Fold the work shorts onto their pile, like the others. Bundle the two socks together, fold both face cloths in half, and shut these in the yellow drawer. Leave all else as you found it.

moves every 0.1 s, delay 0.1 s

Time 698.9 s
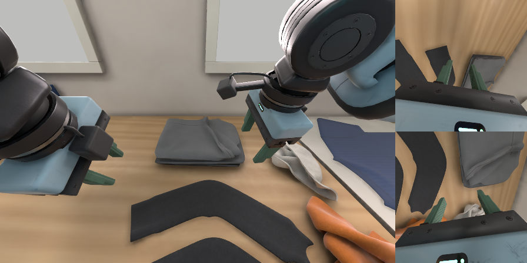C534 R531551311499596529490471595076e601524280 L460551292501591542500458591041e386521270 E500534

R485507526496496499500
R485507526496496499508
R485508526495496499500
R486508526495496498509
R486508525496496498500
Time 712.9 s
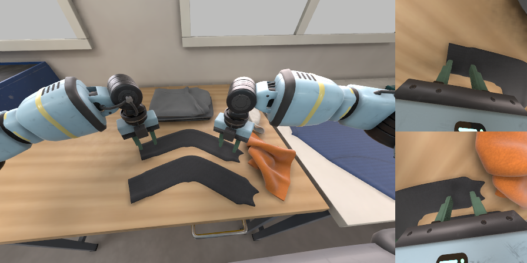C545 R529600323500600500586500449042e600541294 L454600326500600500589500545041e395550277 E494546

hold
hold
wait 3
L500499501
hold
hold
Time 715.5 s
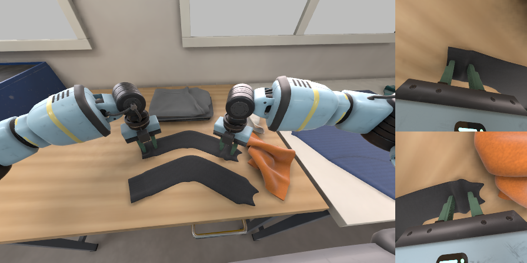C545 R529603323500600501586500449032e600542295 L454604326500600501590500544031e395552278 E494546

hold
L500504501500500500500
R501504500
R501504501500500500490 L500503500500500500490
R500504500500500500490 L500504500500500500490
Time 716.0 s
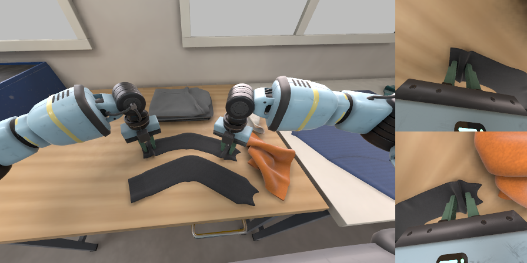C545 R529603323500600500586500449012e600542295 L454604326500600500590500544012e395552278 E494546

R500504500500500500494 L500504500500500500494
R501503500500500500494 L499504500500500500494
R501503500500500500494 L499504500
R501504500
hold
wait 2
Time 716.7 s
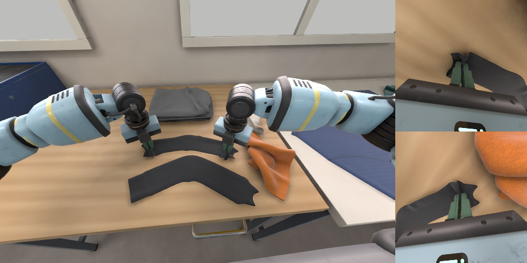C545 R529603323500600501586501449004e600542295 L454604326500600501590500544004e395552277 E494546

hold
hold
hold
hold
R501503500
hold
hold
R501504500
hold
hold
hold
hold
hold
hold
hold
hold
hold
hold
R501503500
hold
hold
R501504500
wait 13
R501503500
hold
R501504500
hold
hold
hold
hold
hold
hold
hold
R500498500 L499499500
R500493500499500499500 L499493499499500500500
R499485500 L500484498
R499478498 L501477497
R499477496 L502476496
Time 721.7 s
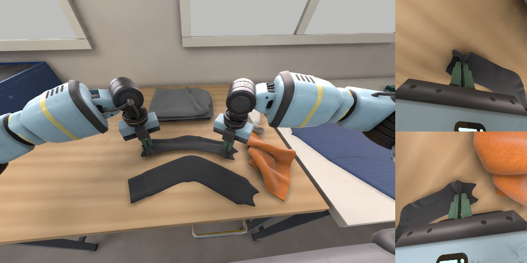C545 R528597322500600500586500449004e600540295 L454598325500600500590500544004e395549277 E494546

R499479495499500500500 L502478495499500501500
R499483494 L502483493
R499487493 L503488491
R499492489 L503492488
R500494485 L503494484
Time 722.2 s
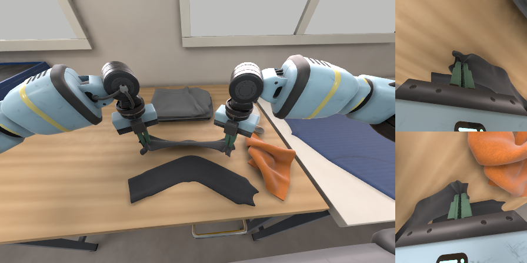C545 R528588318500600500586500449004e601536294 L456589321500600500590501544004e394545277 E494546

R501495480e505495497 L504496479
R501496476e507494496 L504496476
R501497474 L504497474
R500498475 L504498474
R500500477 L504501477
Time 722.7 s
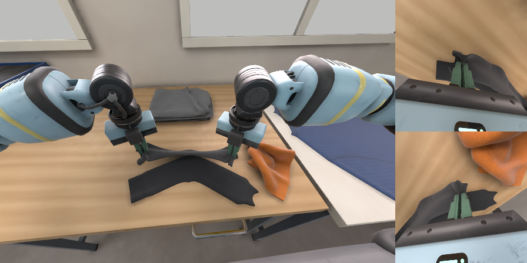C545 R528587307500600500586500449004e603535293 L458588310499600500590501544004e391545275 E494546

R500502480 L504503480
R500507482499500500500 L504508482
R500513483 L504512484499500500500
R500517485 L503516485
R500517488 L503518487
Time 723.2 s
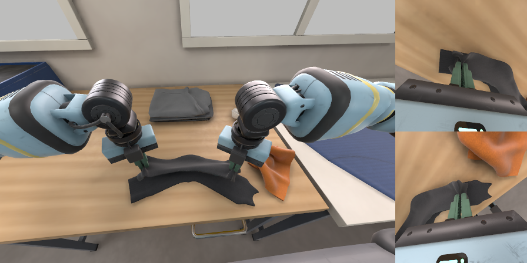C545 R528592296501600499586499449004e605537292 L460593299499600499590501544004e389548273 E494546

R500515490e501503500 L502515491
R500511493e501501500 L501511494
Re501501500
R500502499 L500502499
hold
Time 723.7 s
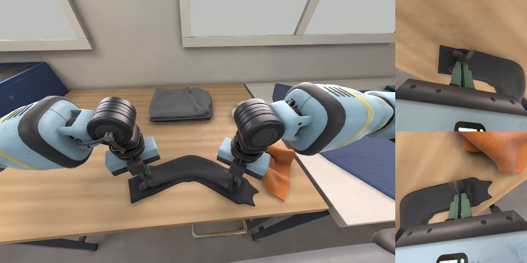C545 R528596293501600499586499449004e605538292 L461597296499600499590501544004e389551273 E494546

hold
R504500494 L497500495
R507500489 L494500491500500499500
R507500489 L495500492501500499500
R504500493 L497501495
R501503498 L500504498
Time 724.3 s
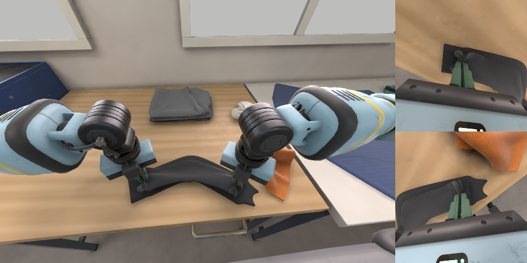C545 R531596290501600500586499449004e607539291 L459597293500600500590500544004e386551271 E494546

R498507501500500500500 L502508500
R495511502 L505511502
R493513503 L507513502
R495509503 L505509502
hold
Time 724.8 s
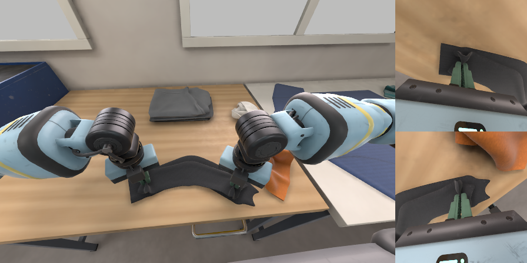C545 R529601290501600499586499449004e605542292 L461602293500600500590500544004e388554272 E494546

R500500500501500501500
hold
hold
hold
hold
R502501499500500500507 L498500499500499500508
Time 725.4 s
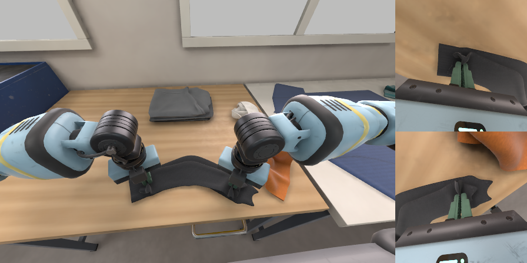C545 R529601290500600500586500449004e605542292 L461603293500600500590500544004e388554272 E494546

R503501499500500500519 L497500498500499500519
R504500498 L496500498500500500500
R504500498500500499511 L496500498500500500511
R504500498 L496500498
R504501497499500500511 L496500499500500500511
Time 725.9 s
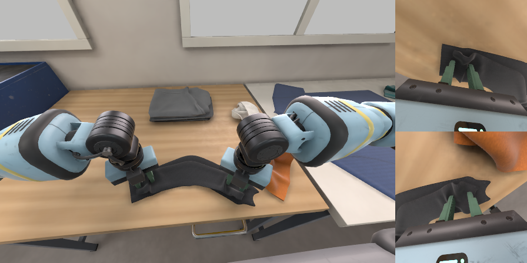C545 R530601290501600500586500449034e607542291 L459603292500600500589500545034e386554270 E494546

R504501498 L496500499
R503500498500500500500 L496500498
R502500499 Le498496499
hold
hold
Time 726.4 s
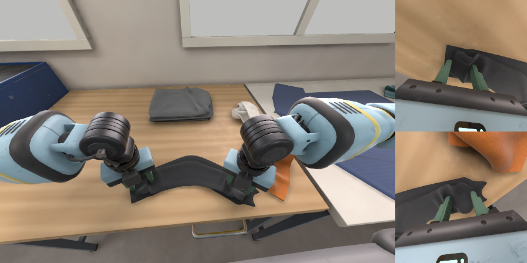C545 R532601288500600500586500449045e609542290 L457602291500600500589500545045e385553269 E494546

hold
R500495500500500500503 L500495500
R500490500500500500508 L500490500
R500484500 L500483500
R500480500500500500505 L499478500
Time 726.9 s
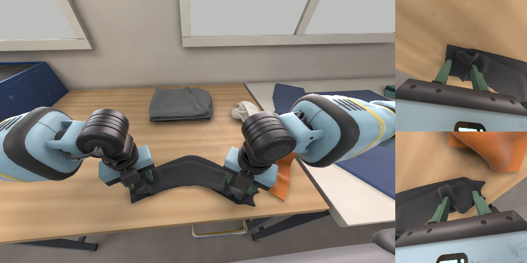C545 R532598288500600500586500449053e609540290 L457599291500600500589500545045e384550269 E494546

R501477500e502484498 L499475500
R501478500 L499476500
R500482500 L500481500
R500488500 L500488500
R500494500 L500494500
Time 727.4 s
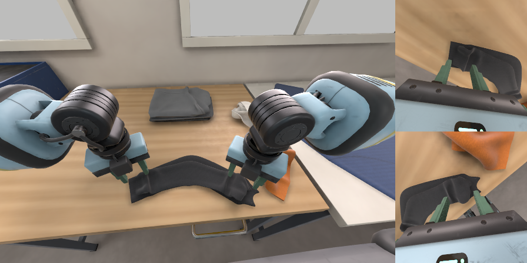C545 R532588288500600500586500449058e609534289 L457588291500600500589500545045e385546270 E494546

R500498500500500500503
hold
L500500500
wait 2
R500503500 L496499500500501500500
R500505500500499500495 L492497500
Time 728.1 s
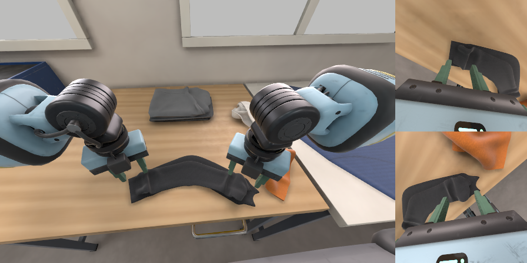C545 R532587288500600500586500449061e609534289 L456586291500600500590500544045e384545270 E494546

R500508499 L487495500500501500500
R500511499500499501497 L484494500
R500513499500498501500 L481493501500502500500
R500513499500498500497 L480492501
R499513498500498500500 L479492500500501501500
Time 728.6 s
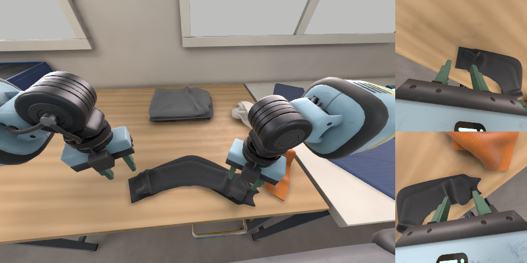C545 R532593288500600500587500451050e609537289 L448583292500600500591500542045e378544264 E494546

R499513499500498500497 L479492500500502501500
R500513499500498500500 L481493501500502500500
R500512499500498500500 L482493501
R500509499 L486495500500501500500
R500506500500499500500 L490497500
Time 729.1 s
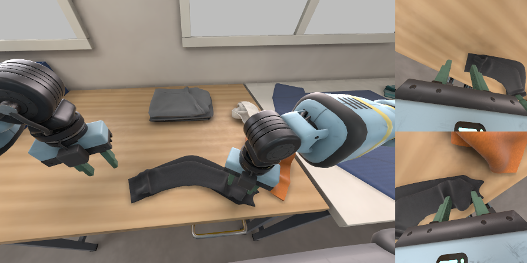C545 R532599287500600500589500455047e609541290 L438579292500600500592500540045e372543257 E494546

L495498500e497497496
Le500495499
hold
R500500500
hold
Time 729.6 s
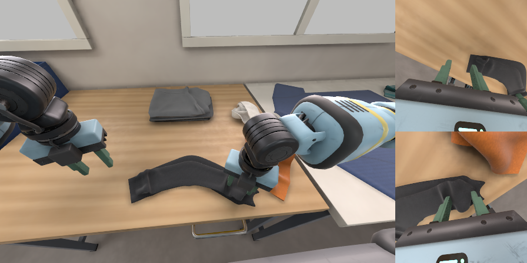C545 R532600287500600500589500455047e609541290 L436579292500600500592500539045e371541256 E494546

hold
R500501500
R500502500
R500503500
R500503500
R500503500
R500503500500500500497
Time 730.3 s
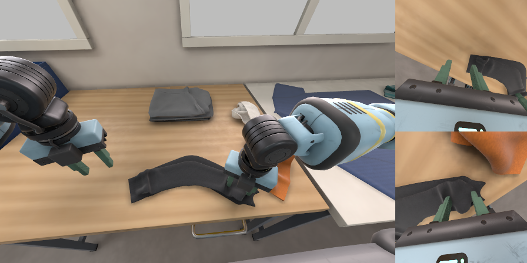C545 R532601287500600500589500455047e609542290 L436579292500600500592500539045e371541256 E494546

R500503500500500500509
R500503500
R500503500
R500504500
hold
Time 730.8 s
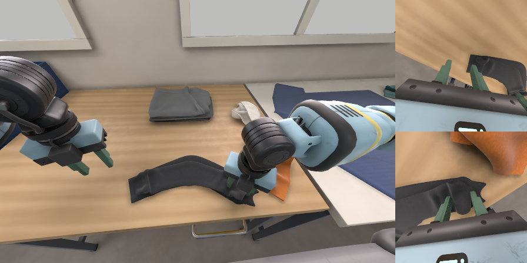C545 R532602288500600500589500455044e609543290 L436579292500600500592500539045e371541256 E494546

hold
hold
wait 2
R500503500500500500494
R499503500
R498503501500500500496
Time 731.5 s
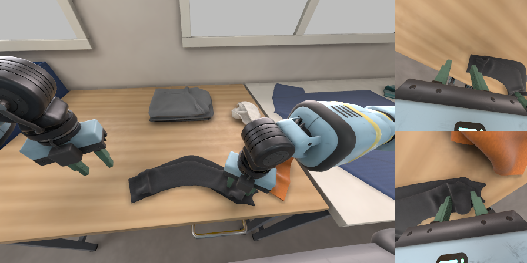C545 R532602288500600500589500455040e609543290 L436579292500600500592500539045e371541256 E494546

R497503501
R497503501500500500495
R497503502
R497502502500500500495
R497503502
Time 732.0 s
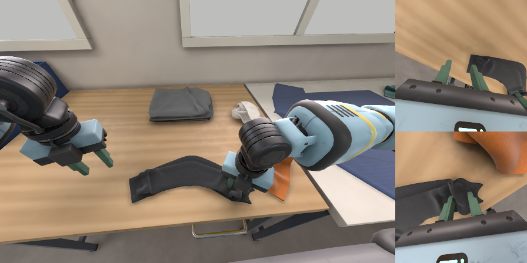C545 R530602288500600500589500455026e607543291 L436579292500600500592500539045e371541256 E494546

R497503501500500500495
R497503501
R498503501499500500495
R497502502
R497503502500500500492
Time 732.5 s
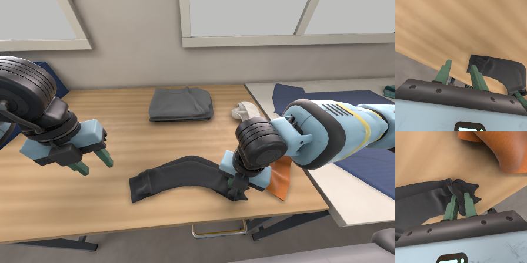C545 R529602289500600500589500455017e606543292 L436579292500600500592500539045e371541256 E494546

R497503502500500500492
R498503501
R497503501500500500495
hold
R499503501
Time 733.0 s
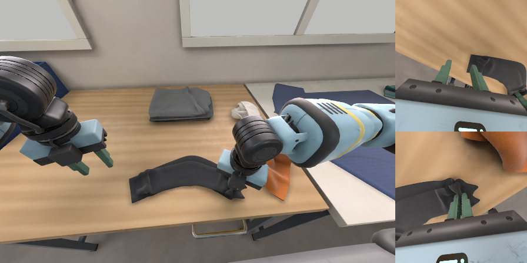C545 R528602289500600500589500455005e604543292 L436579292500600500592500539045e371541256 E494546

hold
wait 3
R499497501
R498494502499500499500
R497489502499500498500
R496484502498500497500
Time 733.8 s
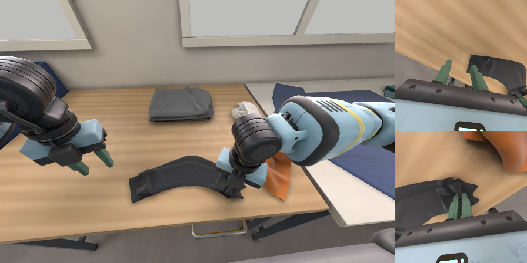C545 R527601290500600499589499455005e604543293 L436579292500600500592500539045e371541256 E494546

R494483503498499496500
R492485504498499495500
R491488504498500494500
R489490505497500494500
R487492507497500493500
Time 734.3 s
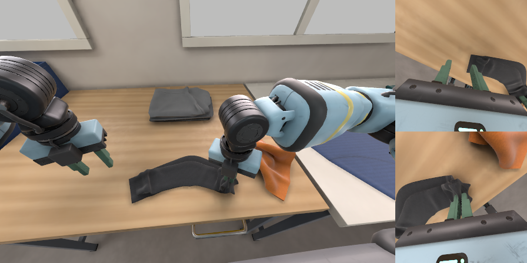C545 R523593292510599495589489455005e594537297 L436579292500600500592500539045e371541256 E494546

R485493508496500493500
R483495508496500493500
R483497508497500493500
R484500508497500492500e469493505
R485502507496500491500e468490504
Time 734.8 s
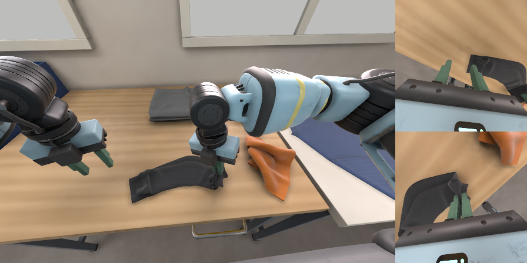C545 R515590296522597488586475457005e577534301 L436579292500600500592500539045e371541256 E494546

R485505507496500491500e467489502
R486507507496500491500e466489501
R487507508497500492500e467489499
R489511505496500492500e469499499
R491511505496500492500e472500498
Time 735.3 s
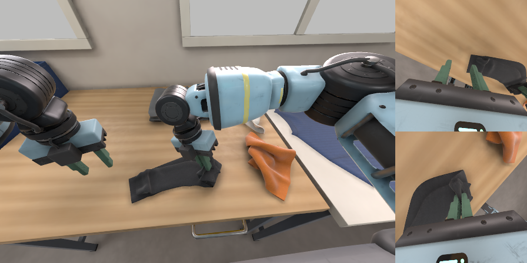C545 R508592299537591481581459459005e563530301 L436579292500600500592500539045e371541256 E494546

R493514504497500493500e474499498
R495511503498499495500
R497508501499499497500
R499504500
hold
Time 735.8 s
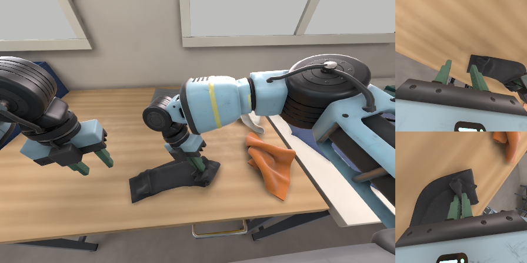C545 R504598301547585477576448462005e551531300 L436579292500600500592500539045e371541256 E494546

hold
R499499500500501500510
R499497501500501500518
R499497501500500501500
R499497500500500501512
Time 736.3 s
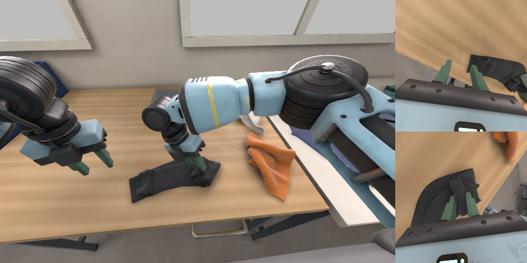C545 R503598302546586477576448462023e551531300 L436579292500600500592500539045e371541256 E494546

R499497500500500501500
R499496500
R500498500500500501500
hold
hold
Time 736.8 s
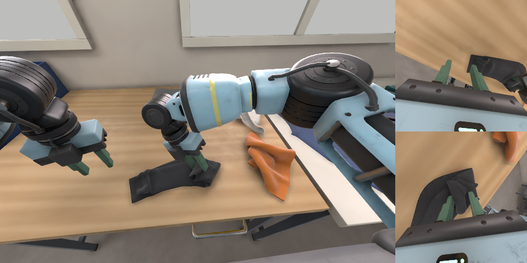C545 R503596302545586477577450461035e552530300 L436579292500600500592500539045e371541256 E494546

hold
R495500502502500502500
R489500505503500505500
R484499508504500508500
R482499509505500510500
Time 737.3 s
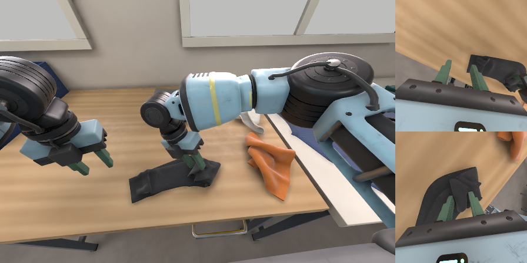C545 R500596303540589479580455460035e552530300 L436579292500600500592500539045e371541256 E494546

R483498508507500512500
R486497507507500513504
R492495504506500512500
R497493501505500509503
R501490499504500508500e518488499
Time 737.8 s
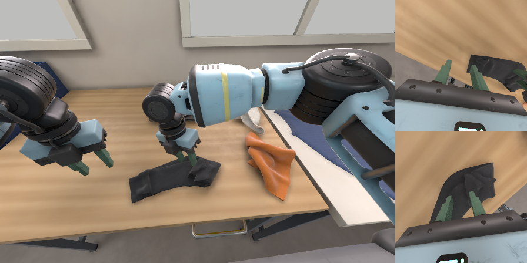C545 R493595306520597490587477456042e556528301 L436579292500600500592500539045e371541256 E494546

R504488498503500508504e520489499
R508485497503500507500
R510484495503500507503
R513483493503500507500
R515483493503500506500
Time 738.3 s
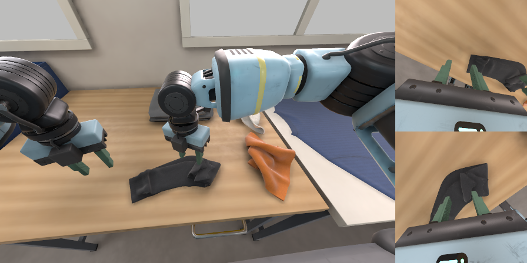C545 R497587304507600497589493455049e568523300 L436579292500600500592500539045e371541256 E494546

R513486494502500505500
R510490495501500503500
R506494497501500501500
hold
hold
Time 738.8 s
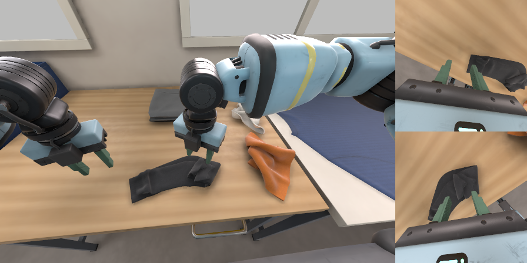C545 R502582302500600501589500455049e579520298 L436579292500600500592500539045e371541256 E494546

hold
R504502499500500501500
R509505497500500503500
R515508496501500504500
R518511495502501504497
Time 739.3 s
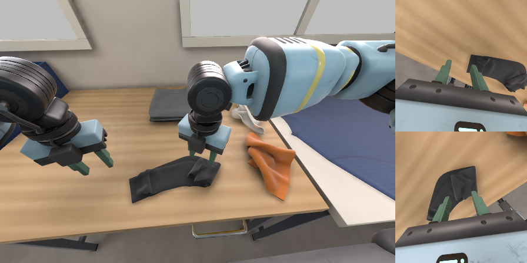C545 R505583301498600501589503455049e582521298 L436579292500600500592500539045e371541256 E494546

R517513495502501505500e524505494
R514516496502500505496
R509518498502500505500
R504519499502501505500
R502520500502500504500
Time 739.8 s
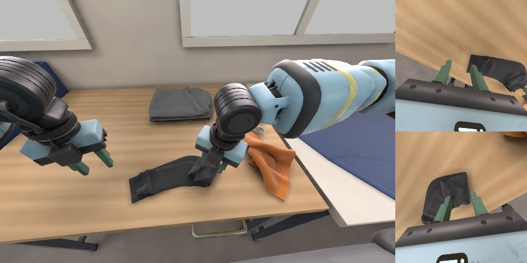C545 R512592299488599506588514454044e595527295 L436579292500600500592500539045e371541256 E494546

R500519500502500503500
R499515500
R499511500500500501500
R499506500
hold
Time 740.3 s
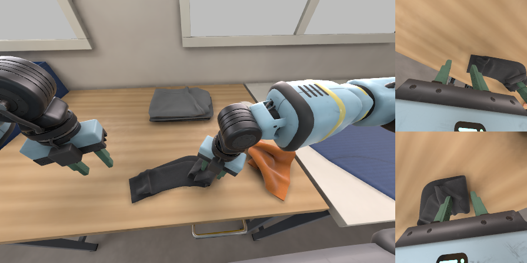C545 R512599299484598507587517454044e596531295 L436579292500600500592500539045e371541256 E494546

hold
R500501500
hold
R500502501
R500503501
R499503500
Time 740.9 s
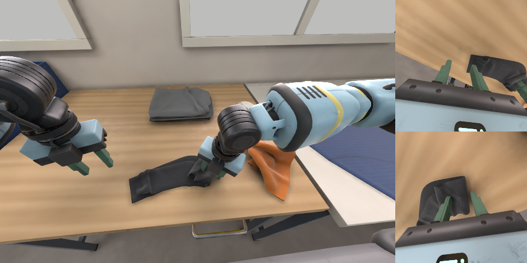C545 R512600299484598507587517454044e596532295 L436579292500600500592500539045e371541256 E494546

R499502500
R500502500
R500502500
R500502500
hold
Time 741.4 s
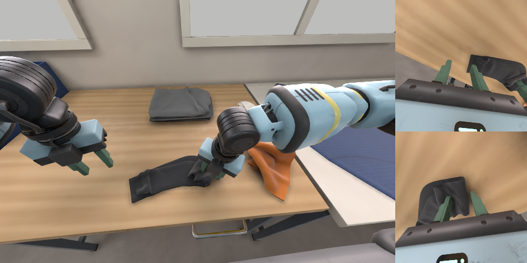C545 R512601299484598507587517454044e596532296 L436579292500600500592500539045e371541256 E494546

R500502500
hold
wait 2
R499501501500500500496
R498502501
R498502501500500500492
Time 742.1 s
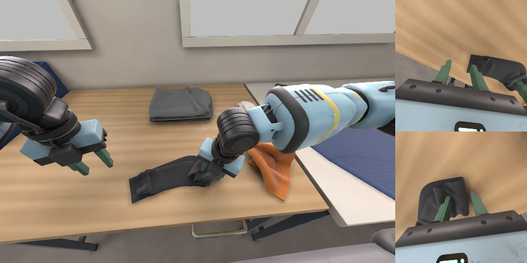C545 R511602300484598508587518454040e596533296 L436579292500600500592500539045e371541256 E494546

hold
R499502501500500499494
R498502501
R498503501500500499496
hold
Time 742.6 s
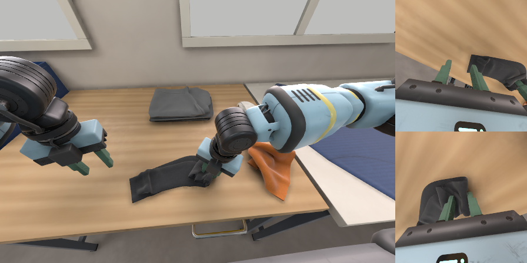C545 R510602300484598508587518454026e594533296 L436579292500600500592500539045e371541256 E494546

R499502501499500500495
hold
R499503501500500500495
R499503501500500499500
R499503500499500499491
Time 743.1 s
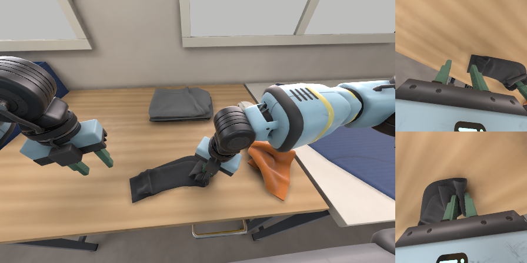C545 R510601301484598508587518454017e594533297 L436579292500600500592500539045e371541256 E494546

R498502501499500500491
R498503501500500500495
R499503501500500499495
hold
R499503501
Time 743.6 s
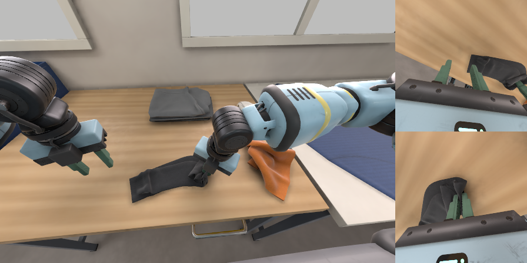C545 R509601301484598508587518454008e593533297 L436579292500600500592500539045e371541256 E494546

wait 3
R500503500
hold
hold
R500499500499500499500 L497501500
R499495500499499497500 L493501500
R497490501498497495500 L489500500
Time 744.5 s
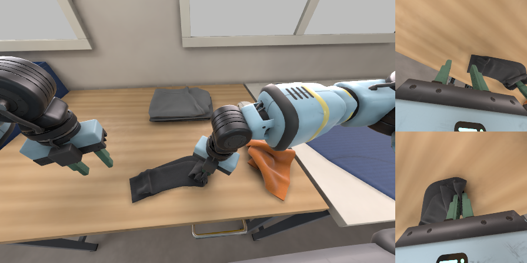C545 R509601301485599507588516455008e592532297 L435579292500600500592500539045e370542254 E494546

R496486501497496493500 L486500499
R495484500497496492500 L484501498499500500500
R493484500497496492500 L483501498
R492486501497493493500 L482500499
R490487501497490493500 L482500499
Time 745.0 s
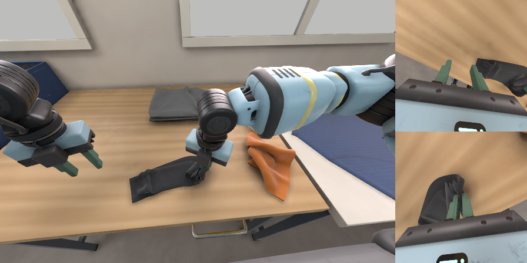C545 R506593301498600501592502461008e582527299 L427579291500600499592501539045e366542248 E494546

R487488501498488494500 L483500499
R485489501499487495500 L483500499
R484490502499487495500 L483500498
R483492502498486494500e472492500 L484500498
R483495501498486494500e471495500 L484500499e494499487
